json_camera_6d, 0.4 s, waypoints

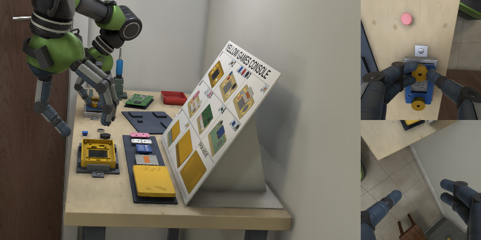R -149 2 922, 36 90 25, 91 -29 -30, 59, tips 0 -38 145, 12 38 147, -12 38 147. L -238 -51 1647, -8 96 26, -99 -5 -12, 13, tips 0 17 143, 12 -14 145, -12 -14 145. Base. Camera 443, 9 -96 -26
{"right": {"position": [-0.149, 0.002, 0.922], "rotation": [0.199, -0.335, 0.921, 0.910, -0.286, -0.300], "gripper": 0.059, "thumb": [0.000, -0.038, 0.145], "index": [0.012, 0.038, 0.147], "middle": [-0.012, 0.038, 0.147]}, "left": {"position": [-0.238, -0.051, 1.647], "rotation": [0.103, 0.266, -0.958, -0.991, -0.050, -0.120], "gripper": 0.013, "thumb": [0.000, 0.017, 0.143], "index": [0.012, -0.014, 0.145], "middle": [-0.012, -0.014, 0.145]}, "base": [0.000, 0.000, 0.000]}

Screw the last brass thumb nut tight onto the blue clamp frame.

{"right": {"position": [-0.149, 0.002, 0.922], "rotation": [0.198, -0.335, 0.921, 0.910, -0.286, -0.300], "gripper": 0.059, "thumb": [0.000, -0.039, 0.145], "index": [0.012, 0.039, 0.146], "middle": [-0.012, 0.039, 0.146]}, "left": {"position": [-0.239, -0.052, 1.646], "rotation": [0.521, 0.269, -0.810, -0.849, 0.065, -0.524], "gripper": 0.019, "thumb": [0.000, 0.020, 0.144], "index": [0.012, -0.017, 0.145], "middle": [-0.012, -0.017, 0.144]}, "base": [0.000, 0.000, 0.000]}
